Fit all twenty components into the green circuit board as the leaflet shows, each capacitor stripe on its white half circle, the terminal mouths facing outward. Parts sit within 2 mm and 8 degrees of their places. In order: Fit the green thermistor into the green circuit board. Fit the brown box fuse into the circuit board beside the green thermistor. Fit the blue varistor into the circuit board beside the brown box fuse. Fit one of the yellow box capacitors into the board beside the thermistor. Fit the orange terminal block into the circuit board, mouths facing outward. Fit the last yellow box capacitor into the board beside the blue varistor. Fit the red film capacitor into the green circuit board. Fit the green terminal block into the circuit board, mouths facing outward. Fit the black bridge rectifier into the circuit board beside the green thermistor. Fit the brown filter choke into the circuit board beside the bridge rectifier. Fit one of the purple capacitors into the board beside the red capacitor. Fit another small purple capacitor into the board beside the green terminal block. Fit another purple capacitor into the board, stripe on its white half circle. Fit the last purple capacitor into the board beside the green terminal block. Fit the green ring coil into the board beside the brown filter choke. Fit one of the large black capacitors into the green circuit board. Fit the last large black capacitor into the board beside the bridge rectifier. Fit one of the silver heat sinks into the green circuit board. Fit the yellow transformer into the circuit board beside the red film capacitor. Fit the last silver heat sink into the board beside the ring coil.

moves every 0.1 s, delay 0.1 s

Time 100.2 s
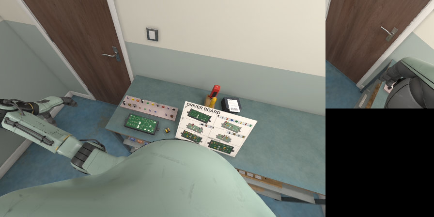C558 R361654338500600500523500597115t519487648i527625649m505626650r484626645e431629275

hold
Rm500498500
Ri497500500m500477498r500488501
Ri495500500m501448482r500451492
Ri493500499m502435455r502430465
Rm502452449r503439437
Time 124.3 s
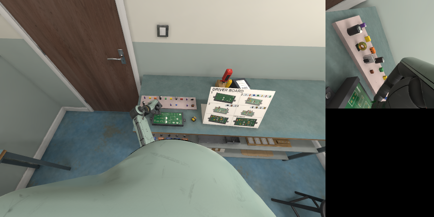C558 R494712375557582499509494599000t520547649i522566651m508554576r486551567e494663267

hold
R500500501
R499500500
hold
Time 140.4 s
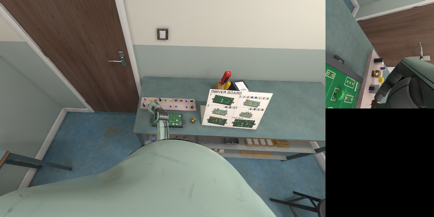C558 R491718388536574556417499555000t519544649i522570651m508553581r486550572e503665257

R495500488500515500500t501506499i501494498
R495500489501515500500i501493498
R495500488501515500500t501507498
R496500488501515500500
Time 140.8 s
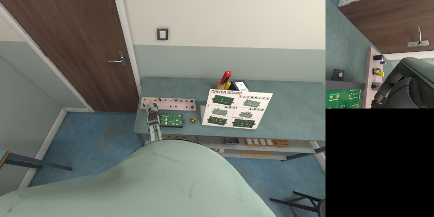C558 R489718382548574547431499573000t519543649i522570651m508553581r486550572e502666252

R496500488500516500500
R495500487500518500500
R494500486501520500500
R493500484501522500500
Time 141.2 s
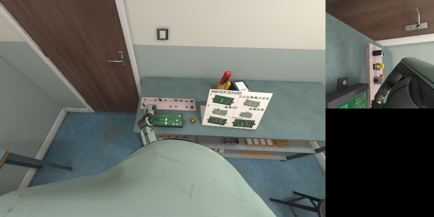C558 R488718376558574534452498587000t519544649i522570651m508553581r486550571e501666251

R493500482500524500500
R494500482500525500500
R494500484500523500500
R496503487500518500500
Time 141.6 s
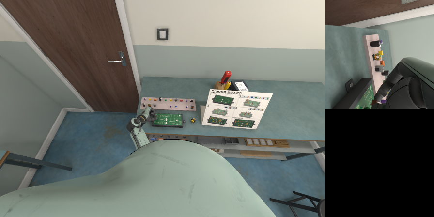C558 R485718368566574513485496599000t519544649i522570651m508553581r486550571e497665256

R497505490500513500500
R498506494499508500500
R499506498499504499500
R500505499t502506499i501494498
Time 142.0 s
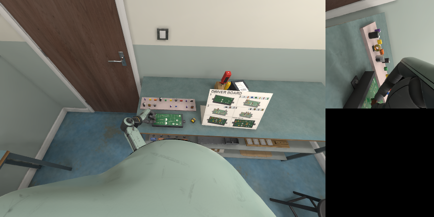C558 R484719363567574500506495600000t519544649i522570651m508553581r486550571e493664260

Rt501505499
R500500500499500501500m500500501r500500501
Ri500495498
R500499500500500500500
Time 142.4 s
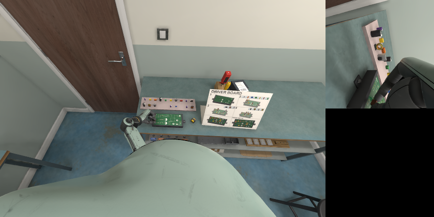C558 R484721362568574498507496600000t520543649i522569651m508553581r486550572e492664261

hold
R500500501497500501500
R500501502494500501500
hold
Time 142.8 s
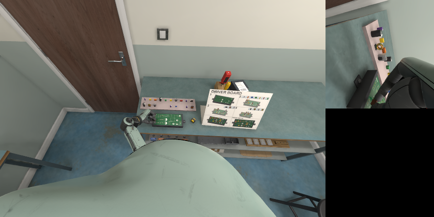C558 R484721362567574497507498600000t520543649i521570650m508553582r486550572e492664262

R501501500
hold
R500501500
R500502500
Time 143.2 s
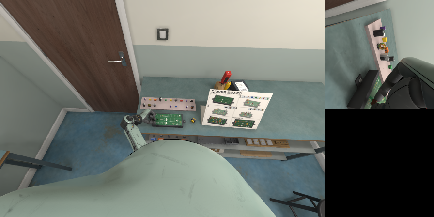C558 R484721363567574494507501600000t520543649i521570650m508553582r486550572e492663263

R500503500
hold
hold
hold
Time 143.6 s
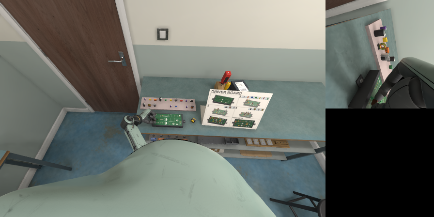C558 R484722363567574494507501600000t519543649i521570650m508553582r486550572e492663263

R500499500
R500498500
R500498500t501506498
Ri501495499
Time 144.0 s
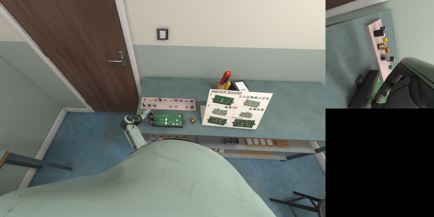C558 R484721363567574494507501600000t520543649i521570650m508553582r486550572e492663263

hold
hold
R500500500498500500500
R500500501496500500500
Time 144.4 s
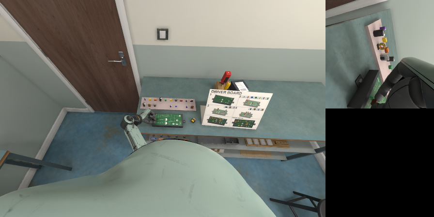C558 R484721363567574494507501600000t520544649i522570651m508553582r486550572e492663263

R500500501497500500500
hold
hold
R500500500
R500501500
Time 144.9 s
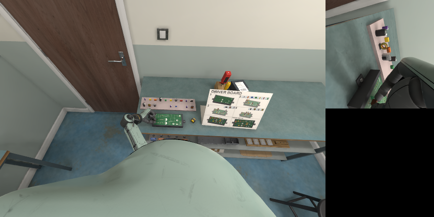C558 R484721363567574491507505600000t520544649i522570651m508553582r486550572e491663264

R500502500
R500502500
hold
hold
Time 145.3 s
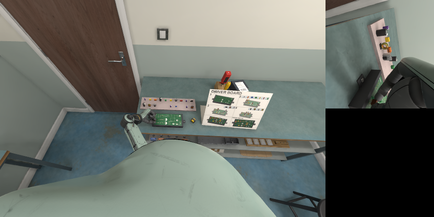C558 R484722363567574492507505600000t520544649i522570651m508553582r486550572e491663264

hold
R500501500
hold
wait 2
R500501500
